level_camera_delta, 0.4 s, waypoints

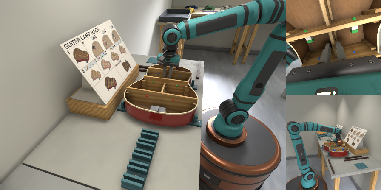R 124 464 795, 0 100 0, -95 0 30, 18. Camera 549, -1 60 80, 100 2 0

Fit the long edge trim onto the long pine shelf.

R485434532500480500512
